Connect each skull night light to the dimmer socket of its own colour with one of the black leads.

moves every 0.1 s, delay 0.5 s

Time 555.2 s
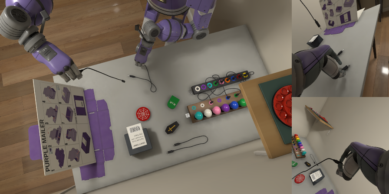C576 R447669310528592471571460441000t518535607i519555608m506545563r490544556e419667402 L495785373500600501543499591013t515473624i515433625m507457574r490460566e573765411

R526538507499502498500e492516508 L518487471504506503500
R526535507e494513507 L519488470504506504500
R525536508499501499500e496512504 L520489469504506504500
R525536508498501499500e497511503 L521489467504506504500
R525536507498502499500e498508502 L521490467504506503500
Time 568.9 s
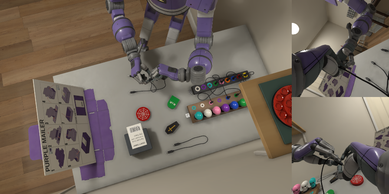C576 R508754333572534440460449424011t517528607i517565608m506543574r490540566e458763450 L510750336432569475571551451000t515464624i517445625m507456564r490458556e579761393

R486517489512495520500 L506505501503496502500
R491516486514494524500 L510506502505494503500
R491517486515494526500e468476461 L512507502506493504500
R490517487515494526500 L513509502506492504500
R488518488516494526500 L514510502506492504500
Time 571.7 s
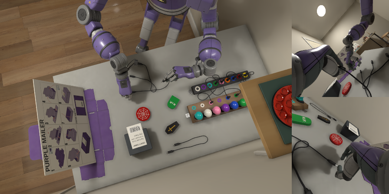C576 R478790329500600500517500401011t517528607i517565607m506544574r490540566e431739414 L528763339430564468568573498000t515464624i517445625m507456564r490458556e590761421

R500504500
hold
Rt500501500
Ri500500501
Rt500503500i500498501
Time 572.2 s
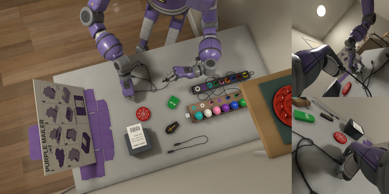C576 R481797329500600500517500401011t517528607i517565607m506544574r490540566e434742415 L528763338430564468568573498000t515464624i517445625m507456564r490458556e590761421

Rt500505500i500496501
R500501501i500495501
Ri500495500
Rt500502500i500495500
Ri500495500
R499501500t500502500i500495500
Rt500499499i500499499
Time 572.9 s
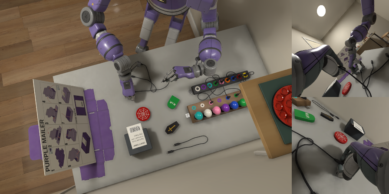C576 R481797329500600500517500401005t517532606i518562608m506544574r490540566e434742415 L529763339430564468568573498000t515464624i517445625m507456564r490458556e590761421

Rt501503497i501497497m500500498r500501498
Rt501507496i501494496m500500497r500500497
Rt501508496i501493497m500500497
Rt501508497m500500497r500500497
Rt501505498i501496499m500500497r500500497
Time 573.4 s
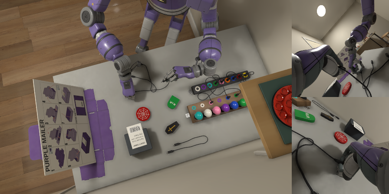C576 R481797329500600500517500401002t517534607i518557608m506544574r490540566e434742415 L529763339430564468568573498000t515464624i517445625m507456564r490458556e590761421

Rt500502500i500498500m500500497
Rt500502499r500501498
Rr500501500
R500496501 L503500500500500499500
R501489502 L509501499501501496500
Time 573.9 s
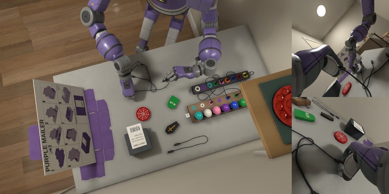C576 R481797329500600500517500401000t518535605i519556607m506544569r490540561e434742415 L529763339430564468568573498000t515464624i517445625m507456564r490458556e590761421

R507477505t500504499i501496498m500500501 L519501499502503492500
R515467509499500499500i501495498 L528501499502504489500
R525463516499499498500t500505499 L538500500502506486500
R533463522499498496500t501505498i501494497m500500499r500501499 L546499500503507484500
R540469525499497495500t501506497i501493496m500500498 L549497500503507483500
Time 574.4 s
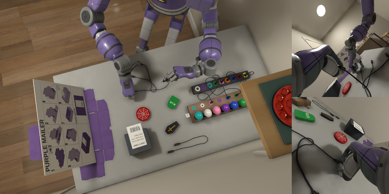C576 R481795330500600500517500401000t518535605i519556608m506544567r490541560e433741415 L530763338432566469570571498000t515464624i517445625m507456564r490458556e591761420

R544473525499497495500t501507497r500501498e510504495 L550497500503506483500
R547477526499497495500t501508496i502492495m500501498 L550497499503506483500
R548480526498497494500 L549498499504507484500
R551484526498496494500t501509496i502491495m500501498r500500498 L548500499503507484500
R552485526498496493500 L546502500503507483500
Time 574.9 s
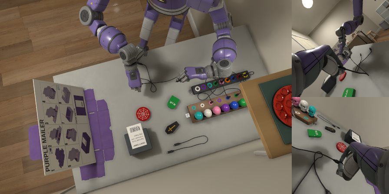C576 R495777338505600498519497402000t518535606i519556608m507544567r490542560e434742415 L551763339448583478585552492000t515464624i517445625m507456564r490458556e609752413

R551488523498496493500e529511494 L542508500503506483500
R551490522498496493500e530510495 L539514499503506484500
R543491518499496493500i501490494m500500498r500501499e526508497 L528523500503505488500
R534493514499496493500e520507500 L517529500502503492500
R521495508e512504500 L508526500
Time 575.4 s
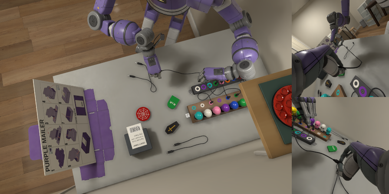C576 R522767352516599495524491403000t518536606i520556608m507545565r490542557e445747412 L578763339473595488595525483000t515464624i517445625m507456564r490458556e623738407

R511497504499499498500e506502500 L502517500500500498500
R504498502 L500509500
hold
hold
hold
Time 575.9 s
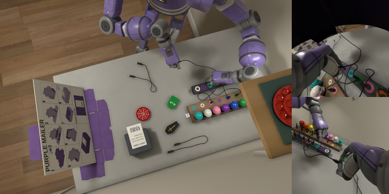C576 R543762360527596493529485405000t518535607i520555608m507545563r490543556e457751410 L592775339490599493597508477000t515464624i517445625m507456564r490458556e627734404

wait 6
L499502501496500498500
L499505502492500496500
L499506502
R500500500 L499505500
L500505500
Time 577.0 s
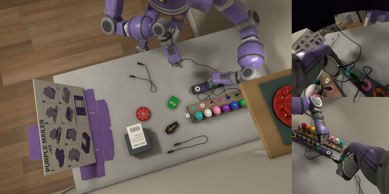C576 R544762361527596493529485406000t518535607i520555608m507545562r490543556e458751410 L592777339491599493597507477000t515464624i517445625m507456564r490458556e626734404

L500505500
L500504501
L500502501
L501503501
L501505501
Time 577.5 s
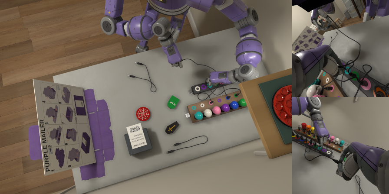C576 R544762361527596493529485406000t518535607i520555608m507545562r490543556e458751410 L592780339495599486597502477000t515464624i517445625m507456564r490458556e626736408

L500504501
hold
hold
hold
hold
